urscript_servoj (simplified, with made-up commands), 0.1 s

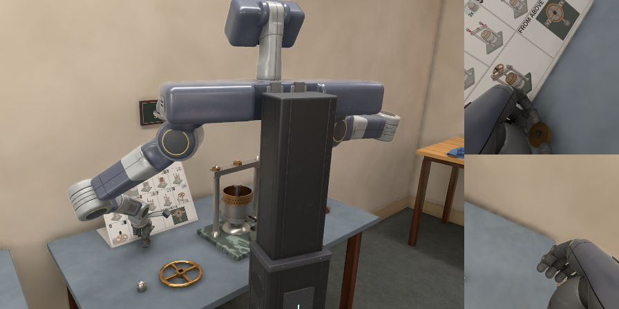R joints 72 86 -79 81 79 -63 9, 561 -422 354, 0 1 -100, 100 0 0, 54, tips 15 12 124, 21 81 125, 4 81 125, -13 82 122, -27 84 110. L joints 64 53 -116 72 34 -24 32, 508 263 7, 0 0 -100, -98 21 0, 16, tips 17 -25 106, 17 -67 108, 6 -44 65, -10 -41 58, -22 -41 52. Torso joints 655. Base. Camera -752 391 740, 90 -34 -28, -35 -94 2
right: servoj([1.2520, 1.4965, -1.3859, 1.4134, 1.3735, -1.1009, 0.1620])
right: rq_move(112)
right: set_thumb([0.015, 0.012, 0.124])
right: set_index([0.021, 0.081, 0.125])
right: set_middle([0.004, 0.081, 0.125])
right: set_ring([-0.013, 0.082, 0.122])
right: set_little([-0.027, 0.084, 0.110])
left: servoj([1.1114, 0.9176, -2.0229, 1.2606, 0.6020, -0.4241, 0.5580])
left: rq_move(213)
left: set_thumb([0.017, -0.025, 0.106])
left: set_index([0.017, -0.067, 0.108])
left: set_middle([0.006, -0.044, 0.065])
left: set_ring([-0.010, -0.041, 0.058])
left: set_little([-0.022, -0.041, 0.052])
set_torso([0.655])
set_base([0.000, 0.000, 0.0000])

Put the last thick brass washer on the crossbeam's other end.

right: servoj([1.2547, 1.4967, -1.3852, 1.4161, 1.3740, -1.1011, 0.1619])
right: set_thumb([0.015, 0.013, 0.124])
right: set_ring([-0.013, 0.083, 0.122])
left: servoj([1.1155, 0.9608, -1.9844, 1.3835, 0.6062, -0.5330, 0.5792])
left: rq_move(224)
left: set_thumb([0.016, -0.027, 0.105])
left: set_index([0.018, -0.064, 0.106])
left: set_middle([0.006, -0.045, 0.065])
left: set_ring([-0.011, -0.042, 0.058])
left: set_little([-0.021, -0.041, 0.052])
set_base([0.000, 0.000, 0.0002])
